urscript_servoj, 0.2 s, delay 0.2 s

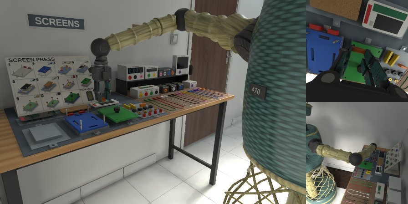R joints 138 72 27 109 -82 -71 84, 632 -539 89, 0 -1 -100, -83 -56 1, 35. Torso joints 623. Base. Camera 487 412 349, -10 -95 -29, -99 10 3
servoj([2.4149, 1.2565, 0.4686, 1.8939, -1.4388, -1.2404, 1.4630])
rq_move(176)
set_torso([0.623])
set_base([0.000, 0.000, 0.0000])

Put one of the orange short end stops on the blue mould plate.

servoj([2.2562, 1.0227, 0.5404, 1.7699, -1.2950, -1.1114, 1.4679])
rq_move(201)
set_torso([0.622])
set_base([0.000, 0.000, 0.0001])
